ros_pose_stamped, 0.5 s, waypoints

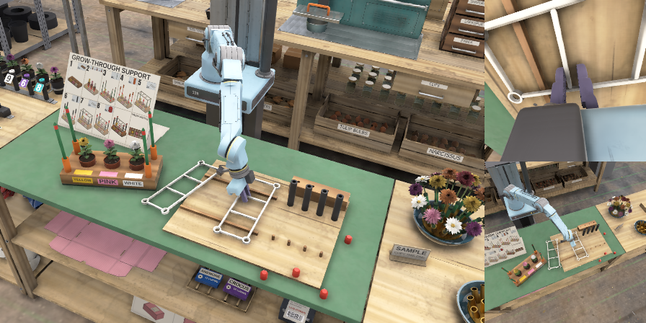R 654 398 30, 1 34 -94, 100 -1 1, 17. Base. Camera 1702 762 1064, -73 -27 -63, -39 92 5
pose: {position: {x: 0.6541, y: 0.3975, z: 0.0297}, orientation: {x: -0.699, y: -0.693, z: -0.126, w: 0.120}}
gripper: {position: 0.0165}
base: {forward: 0.0000, left: 0.0000, turn_left: 0.000}

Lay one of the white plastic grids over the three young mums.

gripper: {position: 0.0000}
base: {forward: 0.0000, left: 0.0001, turn_left: 0.000}
